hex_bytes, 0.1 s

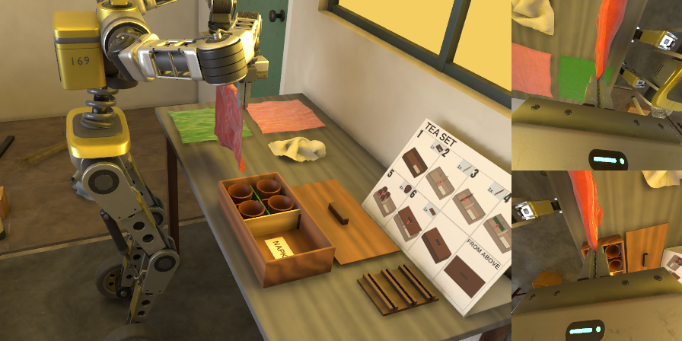R 1 537 1183, 0 100 0, 93 1 36, 2. L -78 537 1390, -1 100 -1, -93 -1 -36, 2. Base. Camera 803, 4 53 84, 100 -7 0

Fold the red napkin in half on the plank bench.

7FC7FF8347F28037F3FFF7FD80783B80E7F6800FFF800800800
